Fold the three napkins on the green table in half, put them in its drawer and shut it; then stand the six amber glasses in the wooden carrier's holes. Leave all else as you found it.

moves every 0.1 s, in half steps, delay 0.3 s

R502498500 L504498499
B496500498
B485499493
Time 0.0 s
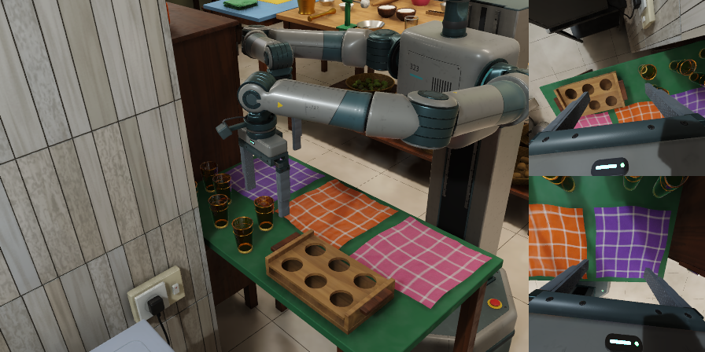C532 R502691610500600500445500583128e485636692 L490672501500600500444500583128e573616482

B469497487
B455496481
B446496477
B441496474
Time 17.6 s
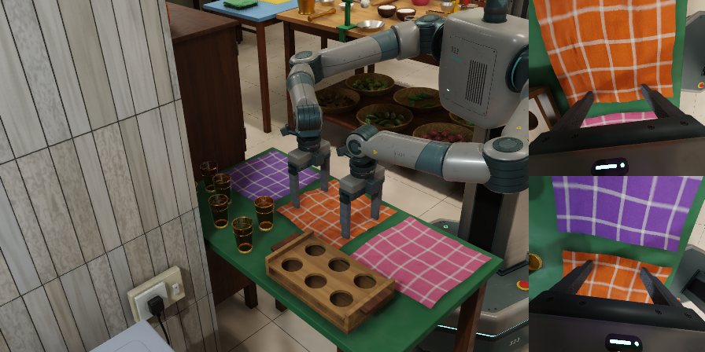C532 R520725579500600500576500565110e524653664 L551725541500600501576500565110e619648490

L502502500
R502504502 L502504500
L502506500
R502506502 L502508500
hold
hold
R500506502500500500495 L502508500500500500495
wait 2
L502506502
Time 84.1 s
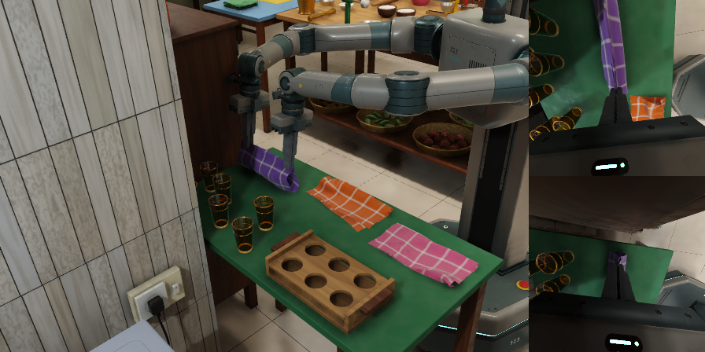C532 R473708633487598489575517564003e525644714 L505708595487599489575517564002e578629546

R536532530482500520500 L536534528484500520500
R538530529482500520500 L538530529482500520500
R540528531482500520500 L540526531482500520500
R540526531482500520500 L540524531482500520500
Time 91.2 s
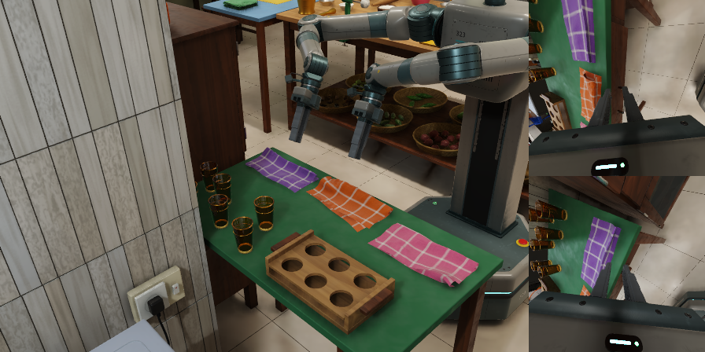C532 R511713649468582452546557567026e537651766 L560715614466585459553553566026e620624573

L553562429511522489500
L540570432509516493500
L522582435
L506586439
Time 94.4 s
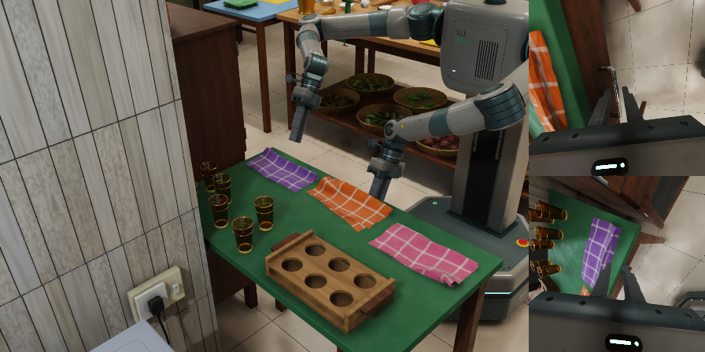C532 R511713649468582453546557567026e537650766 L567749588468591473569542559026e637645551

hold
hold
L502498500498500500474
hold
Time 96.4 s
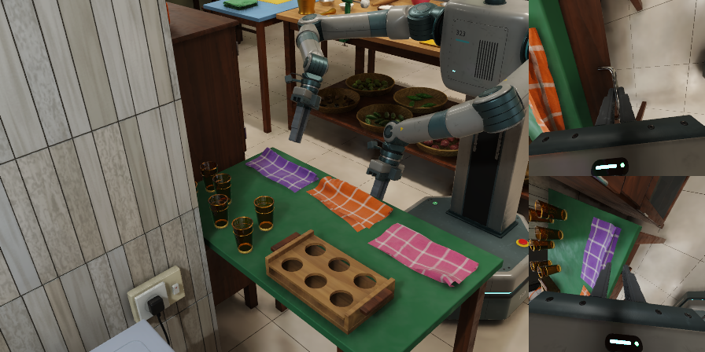C532 R511713649468582453547557567026e537650766 L568750588468590472568543560010e637646551

L540498531
L545498537
L549498538
L554498542
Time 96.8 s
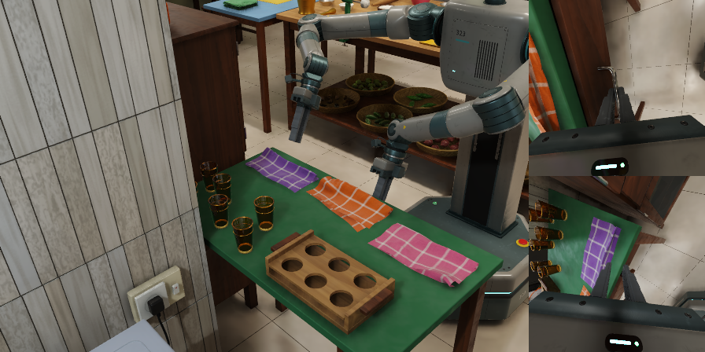C532 R511713649468582453547557567026e537650766 L571750592467590472568543560010e637646551

L556498543
L558498545
L558498545
L558498545
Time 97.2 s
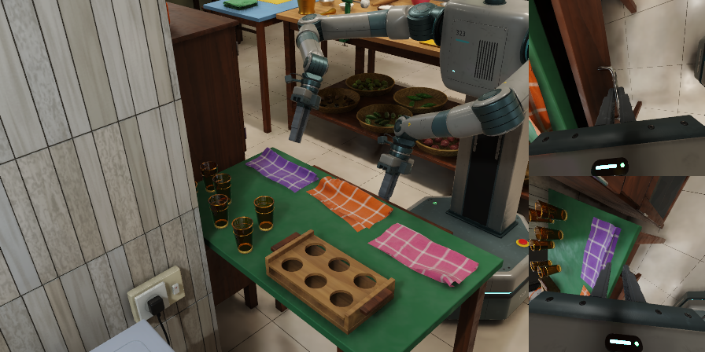C532 R511713649468582453547557567026e537650766 L578750597467590472568544560010e637648551

L558498543
L556498541
L553498540
L551498536
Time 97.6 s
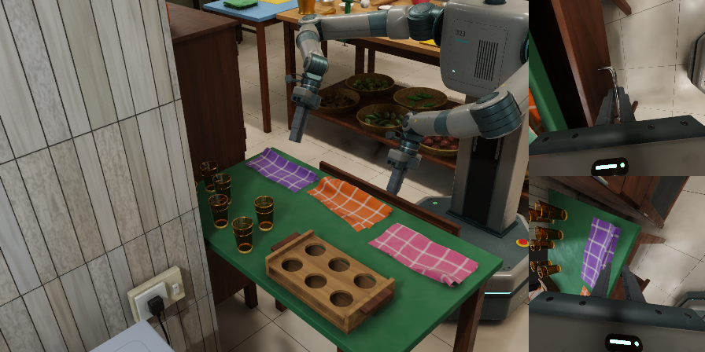C532 R511713649468582453547557567026e537650766 L586750605467590472567544560010e636651553

L546498532
L542498527
L537498523
L533498520
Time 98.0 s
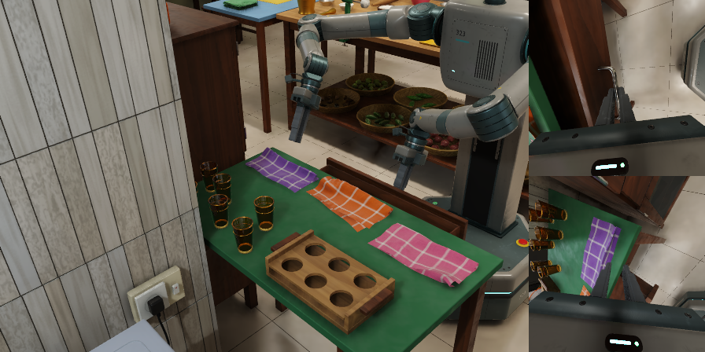C532 R511713649468582453547557567026e537650766 L592750610467590472568544560010e635653554

L528498515
hold
hold
hold
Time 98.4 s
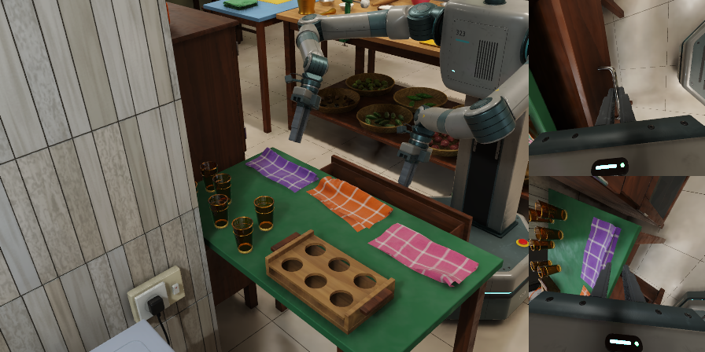C532 R511713649468582453547557567026e537650766 L595750612467590472568543560010e635655555

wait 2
L514498502
L519498506
L521498509
L524498511
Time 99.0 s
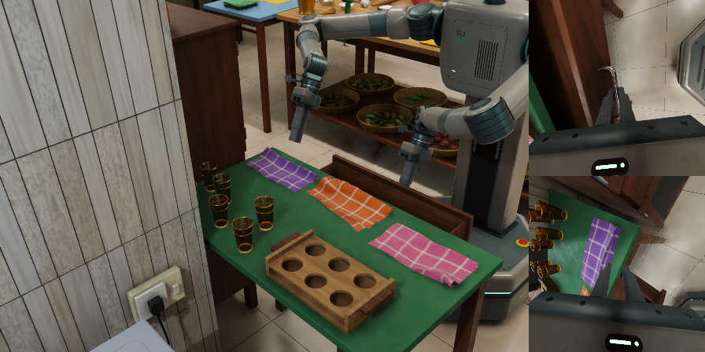C532 R511713649468582453547557567026e537650766 L596750613467590472568543560010e634656556

L524498511
L524498511
L524498511
L524498511
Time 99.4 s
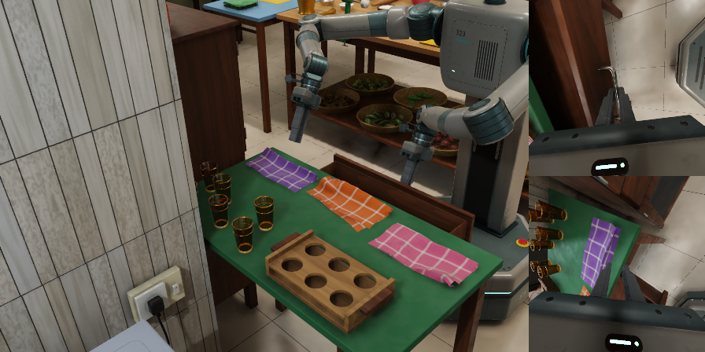C532 R511713649468582453547557567026e537650766 L598750614467590472568543560010e634656556

L524498511
L524498511
L524498511
L524498511
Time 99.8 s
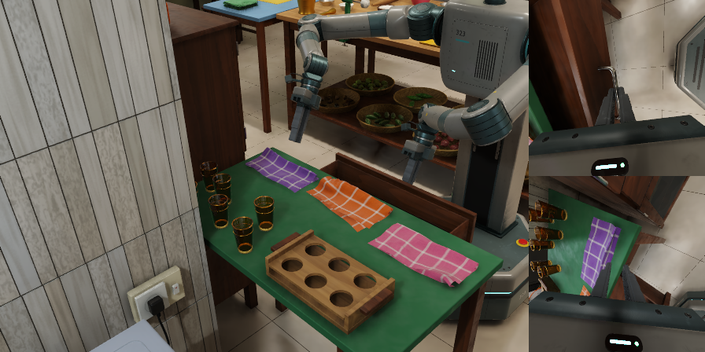C532 R511713649468582453547557567026e537650766 L600750616467590472568543560010e634657557

L524498511500502498500
L524498511
L524498511
L523498509500500498500
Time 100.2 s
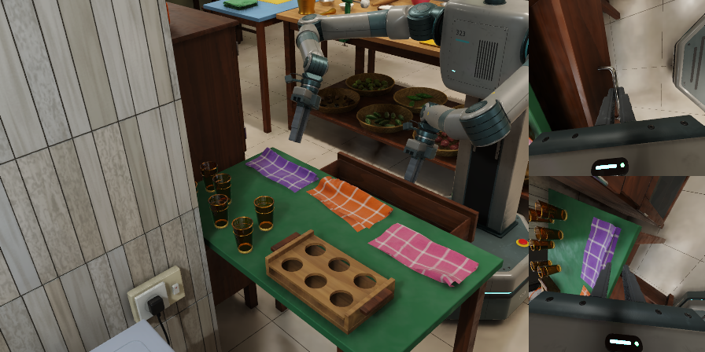C532 R511713649468582453547557567026e537650766 L601750618467590472568543560010e633659558

L523498509
L523498509
L524498511
L524498511
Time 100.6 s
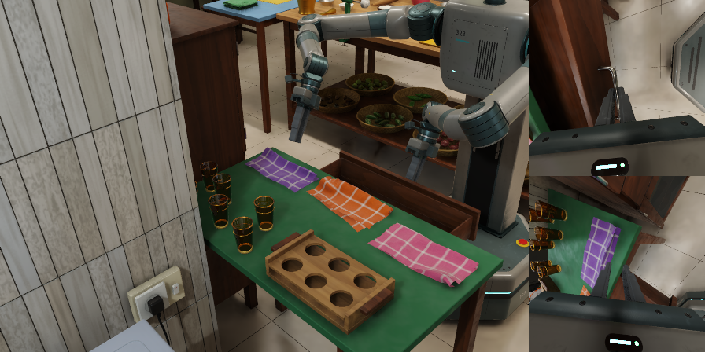C532 R511713649468582453547557567026e537650766 L603750619467590472568543560010e632660559

L524498511
L524498511
L524498511
L524496511
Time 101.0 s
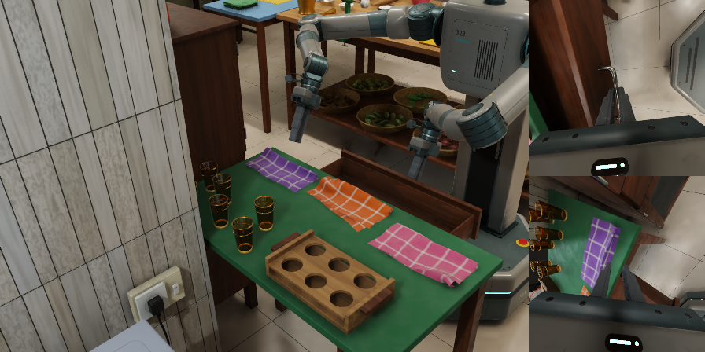C532 R511713649468582453547557567026e537650766 L605750621467590472567544560010e632661560

L524496511
L524496511
L524496511
L524496511
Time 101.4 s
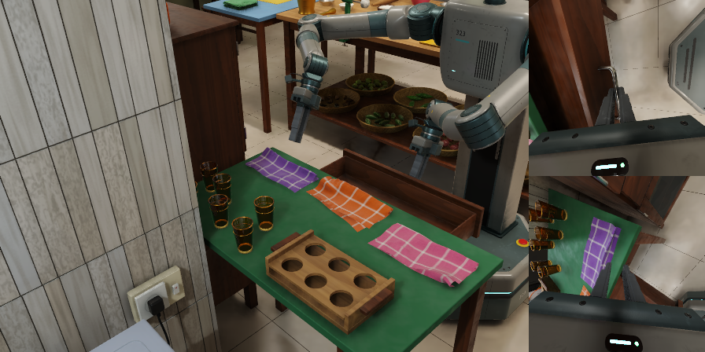C532 R511713649468582453547557567026e537650766 L607750623467590472567544560010e631662561

L523496509500500500500
L523496509
L524496511
L522496511500498498500
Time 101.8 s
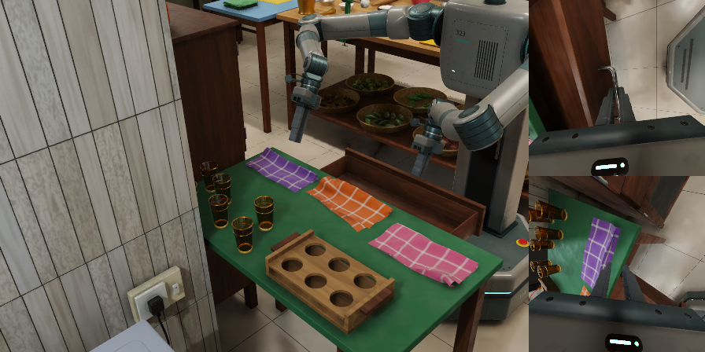C532 R511713649468582453547557567026e537650766 L609750624467590472567544560010e631664562

L522496511
L522496511
L522496511
L522496511
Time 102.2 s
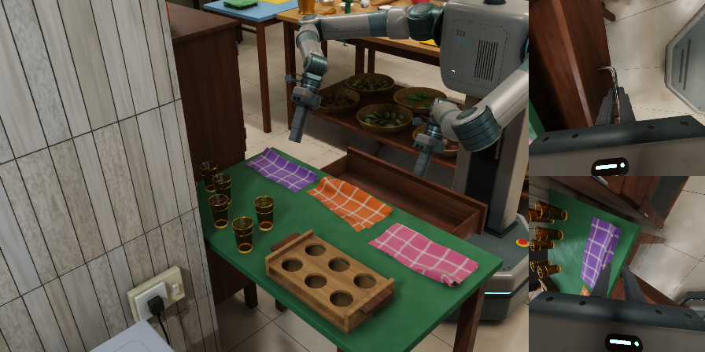C532 R511713649468582453546557567026e537650766 L611750626466590472567544560010e630665564

L522496511500498500500
L522496511
L522496511
L522496511
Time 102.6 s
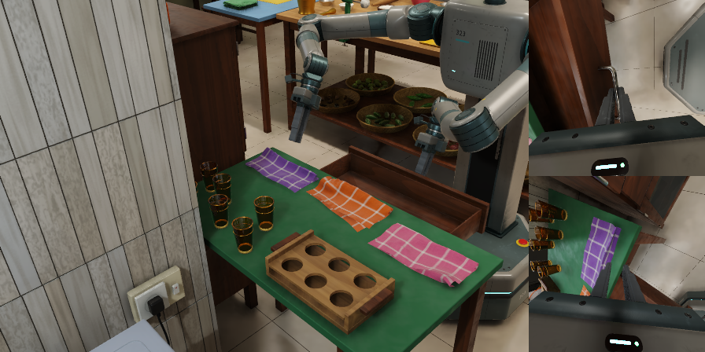C532 R511713649468582453546557567026e537650766 L613750627466590472567544560010e629667565

L522496513
L522496513
L522496511
L522496511
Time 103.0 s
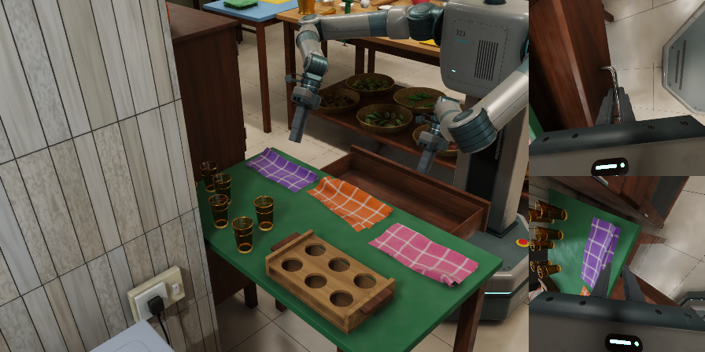C532 R511713649468582453547557567026e537650766 L615750629466590472567544560010e629668567

L522496511
L522496513
L522496513
L522496513
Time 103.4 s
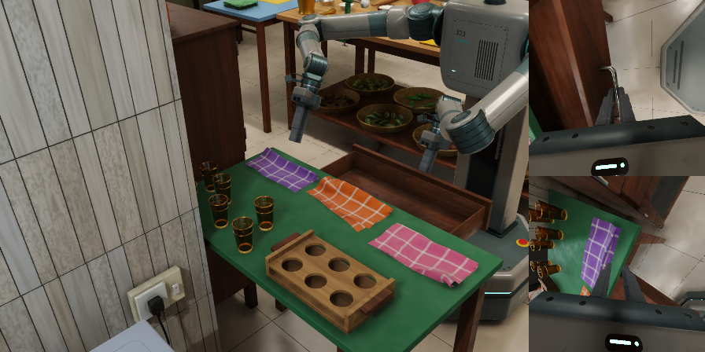C532 R511713649468582453547557567026e537650766 L616750631466590472567544560010e628670569

L522496513
L522496511
L522496511
L522496511
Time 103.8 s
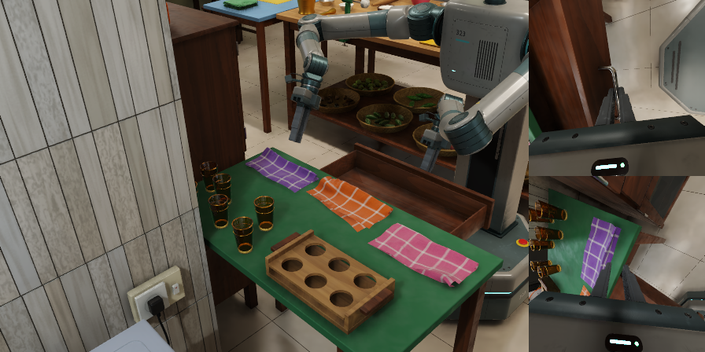C532 R511713649468582453547557567026e537650766 L618750632466590472567544560010e628672570

L522496511502500500500
L522496513
L522496513
L522496513
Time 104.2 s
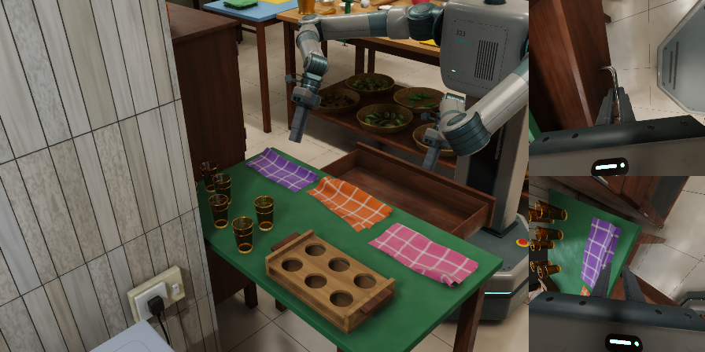C532 R511713649468582453547557567026e537650766 L620750634466590471567544560010e627673572

L522496513
L522496513
L522496513
L522496511
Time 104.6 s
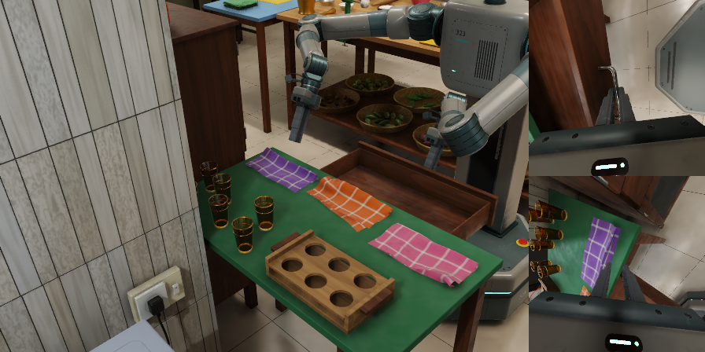C532 R511713649468582453547557567026e537650766 L622750636466590471567544560010e627675574

L522496513
hold
L504498501500500500500
hold
